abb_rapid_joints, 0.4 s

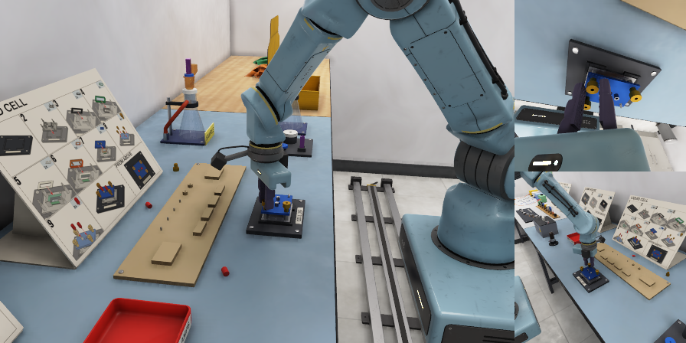R joints -37 39 -52 123 36 48 89, 477 -16 59, 1 -1 -100, 50 -87 1, 21. Torso joints 462. Base. Camera 382 765 459, 13 -91 -40, -99 -14 1
MoveAbsJ [-37.3,38.8,-52.5,122.9,36.0,48.0,89.3], vmax, fine, tool0;
g_MoveTo 20.7;
Set_torso [461.8];
Set_base [0.0,0.0,0.0];

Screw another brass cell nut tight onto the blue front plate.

MoveAbsJ [-27.4,33.2,-37.1,121.8,24.2,41.3,52.5], vmax, fine, tool0;
Set_base [0.0,-0.1,0.0];
